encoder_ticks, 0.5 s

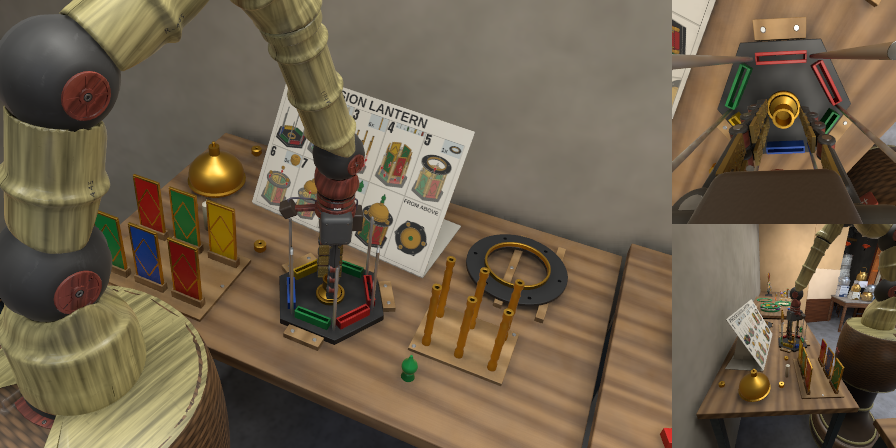R joints 10 15 40 102 1 23 39, 490 -76 59, 0 1 -100, -77 -64 0, 44. Torso joints 244. Base. Camera -234 -559 929, 64 42 -65, 58 -81 4
2159,2224,2499,3214,2060,2304,2497,44,244,0,0,2048

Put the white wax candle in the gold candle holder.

2152,2150,2459,3248,2057,2384,2508,36,244,0,0,2048
